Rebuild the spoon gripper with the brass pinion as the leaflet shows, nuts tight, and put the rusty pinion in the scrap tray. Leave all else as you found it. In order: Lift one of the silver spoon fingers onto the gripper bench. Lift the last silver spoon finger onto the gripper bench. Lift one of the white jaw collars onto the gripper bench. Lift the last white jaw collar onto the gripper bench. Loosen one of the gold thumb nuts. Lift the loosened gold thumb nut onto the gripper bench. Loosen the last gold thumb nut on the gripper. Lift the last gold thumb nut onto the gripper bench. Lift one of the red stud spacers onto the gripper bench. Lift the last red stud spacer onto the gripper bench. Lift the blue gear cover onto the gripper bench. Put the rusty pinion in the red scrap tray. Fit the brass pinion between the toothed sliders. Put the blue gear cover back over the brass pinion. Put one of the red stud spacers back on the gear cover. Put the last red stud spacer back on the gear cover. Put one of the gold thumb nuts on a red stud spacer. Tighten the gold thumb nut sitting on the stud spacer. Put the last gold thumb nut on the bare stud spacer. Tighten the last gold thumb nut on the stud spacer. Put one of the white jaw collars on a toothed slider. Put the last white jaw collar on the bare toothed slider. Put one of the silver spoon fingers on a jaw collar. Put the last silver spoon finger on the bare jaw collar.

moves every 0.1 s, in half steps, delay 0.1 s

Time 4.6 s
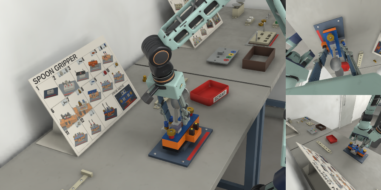C529 R516672522517594530413500549052e577558513

R497522500
R499526498
R499524498
R500514500
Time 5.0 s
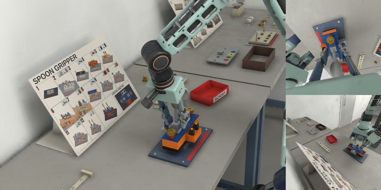C529 R515676522517594530413500549042e575559512

hold
hold
hold
R500500500500500500473
hold
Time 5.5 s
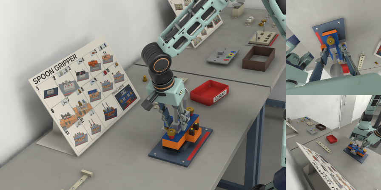C529 R515677522517594530413500549042e574560512

hold
hold
hold
hold
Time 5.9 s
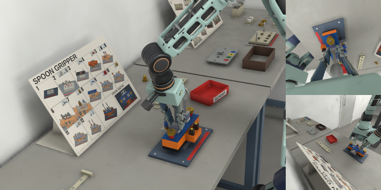C529 R515677522517594530413500549023e574560512

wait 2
R500498500
R500494500
R500490500
R500488500
hold
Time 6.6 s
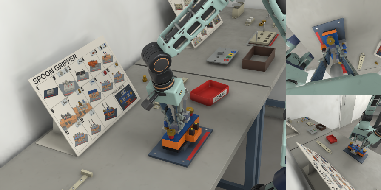C529 R516677522517594530413500549023e574560512

hold
hold
R500500500
R500496500
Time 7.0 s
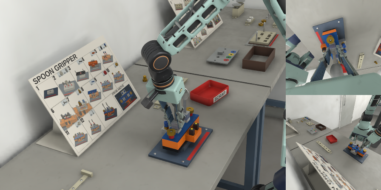C529 R515675522517594530413500549023e575559512

R499484498
R496470495
R484466471
R471468446
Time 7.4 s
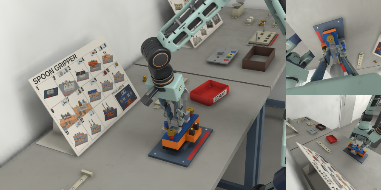C529 R515671522517594530413500549023e576558512

R458486423
R453508414
R457544422
R469574440
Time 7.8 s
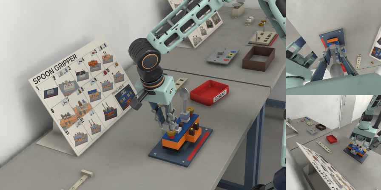C529 R506670505517594530413501549023e566565505

R481592464e448542483
R489598480e453540490
R495584491e465532492
R499562496
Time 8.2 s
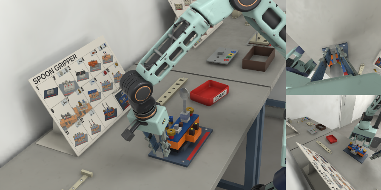C529 R502689498518594530413501549023e556574502

R502544499
R500528500
R501514502
hold
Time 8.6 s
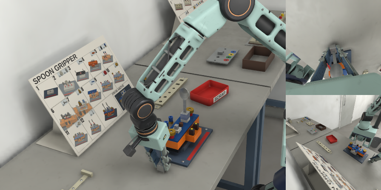C529 R502698497517594530413500549023e553577501

hold
R500500500
hold
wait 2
R500500500500500500518
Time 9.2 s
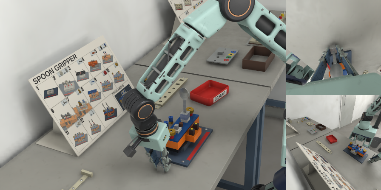C529 R502698497517594530413500549023e553577501

hold
hold
hold
hold
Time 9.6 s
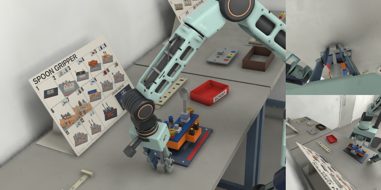C529 R502698497517594530413500549041e553577501

hold
R500482500
R500460500
R500434500
R501414502
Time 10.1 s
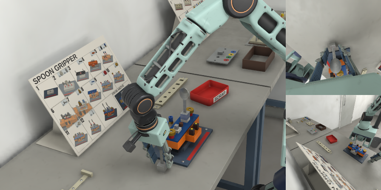C529 R502690497517594530413500549041e557573502

R508404516
R519412536
R534444563
R544476583
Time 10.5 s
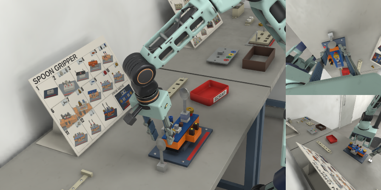C529 R506672505516594530413500549041e568564506

R552492595
R553498596
R552500595
R548502590
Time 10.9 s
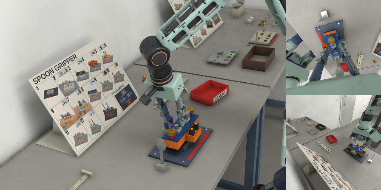C529 R517671525517594530413500549041e578557513

R541508572
R530516553
R514524527
R505526509
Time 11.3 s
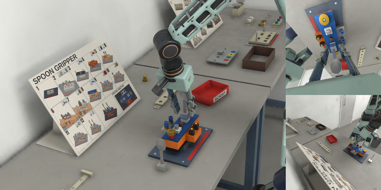C529 R524675537517594530413500549041e582556516

R500518500
hold
R500500500
hold
R500500500500500500474
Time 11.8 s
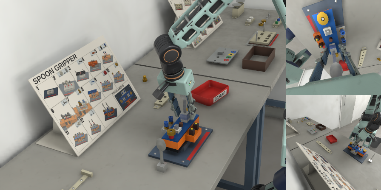C529 R524677537517594530413500549041e580556516

hold
hold
hold
hold
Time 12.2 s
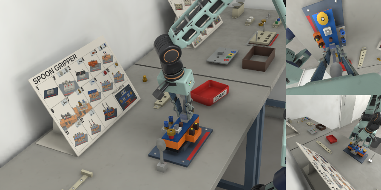C529 R524677537517594530413500549023e580556516

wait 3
R500496500
R500494500
R500490500
R500488500
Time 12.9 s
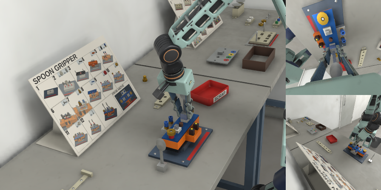C529 R524676537517594530413500549023e581556516

hold
hold
R500500500
hold
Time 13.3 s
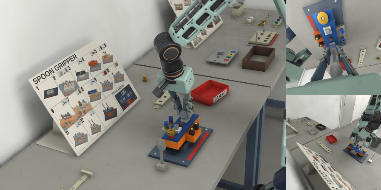C529 R524675537517594530413500549023e581556516

R500496500
R500484500
R502470506
R516466529
R530468556
